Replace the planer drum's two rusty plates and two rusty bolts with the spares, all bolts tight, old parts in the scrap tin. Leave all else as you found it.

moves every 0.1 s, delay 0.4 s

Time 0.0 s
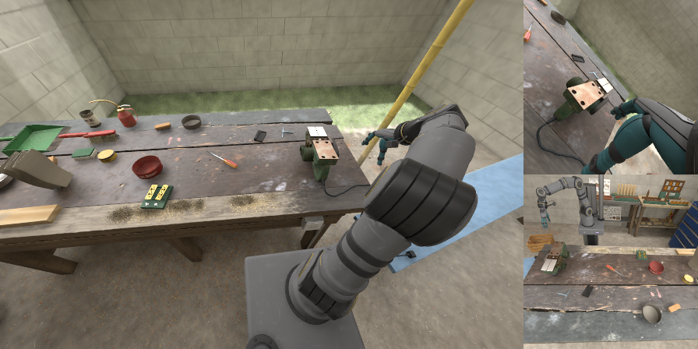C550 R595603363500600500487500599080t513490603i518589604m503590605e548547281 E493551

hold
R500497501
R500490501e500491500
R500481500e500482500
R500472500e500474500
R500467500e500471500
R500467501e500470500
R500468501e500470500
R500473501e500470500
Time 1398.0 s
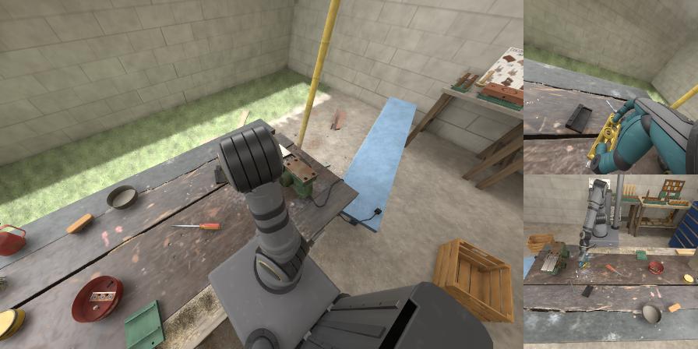C551 R467650377468595499496500600026t515513591i513566591m506537553e496549299 E462552

R556490520500525499500
R558490518499525499500
R559490516499525499500
R561490513499526499500
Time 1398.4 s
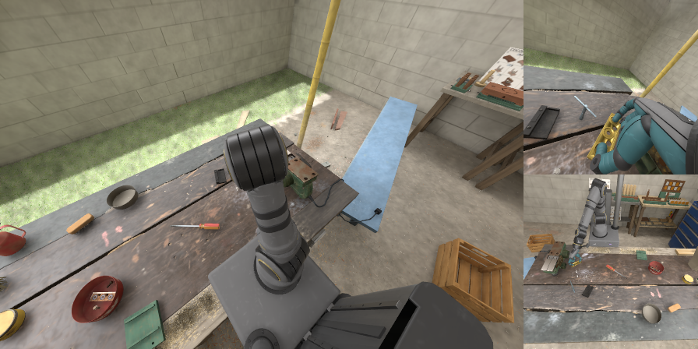C551 R482648384469595507523500597026t515513591i513566591m506537553e498549299 E462552

R562491510500526499500
R563492508500526499500
R564496506500526499500e506502509
R564503504500525500500e503505515
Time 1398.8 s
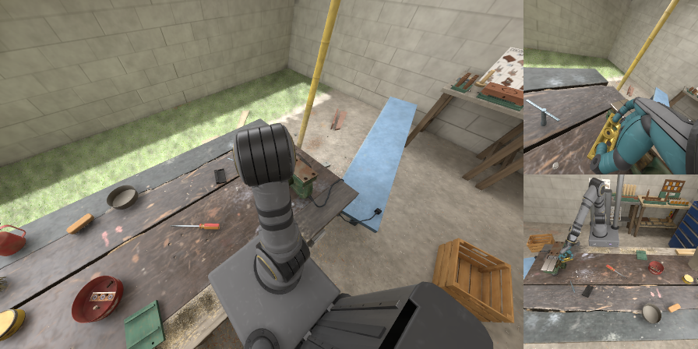C551 R499645390472595514548501588026t515513591i513566591m506537553e501548301 E462552

R561511502500524500500
R549518501500518500500
R533522501500512499500
R518517501
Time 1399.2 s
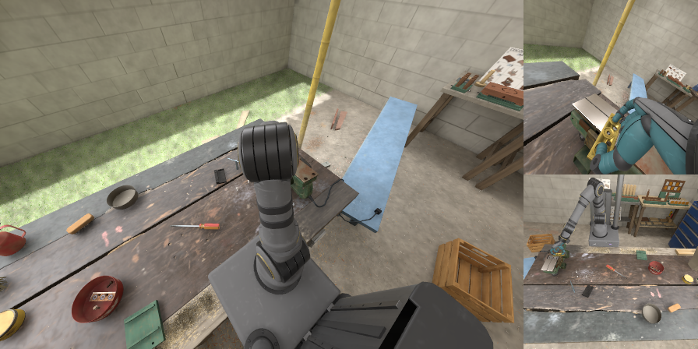C551 R518643392477595521570501572026t515513591i513566591m506537553e503549302 E462552

R508511501500503499500
hold
hold
hold
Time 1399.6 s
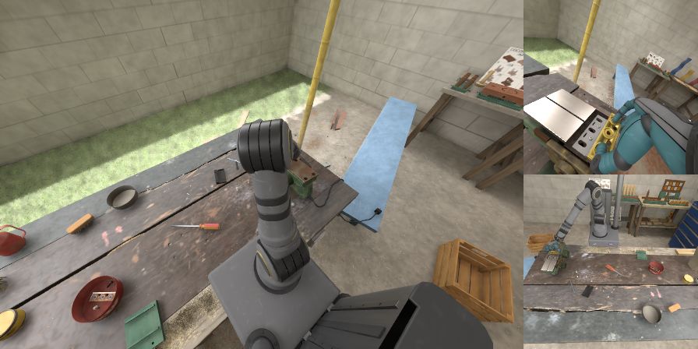C551 R532648393481595525582501558026t515513591i513566591m506537553e502551308 E462552

hold
hold
hold
R499501500
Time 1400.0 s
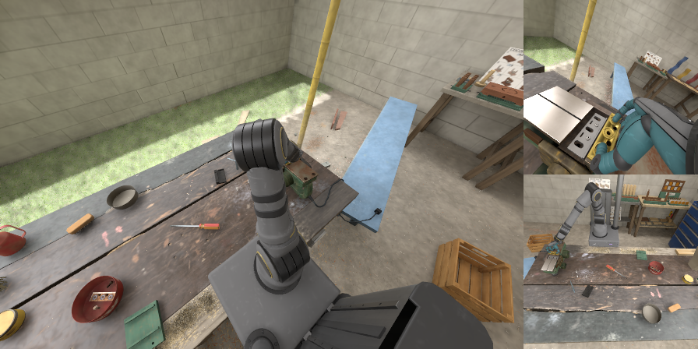C551 R534650393482595525583501556026t515513591i513566591m506537553e499553311 E462552

hold
hold
R499500500
hold
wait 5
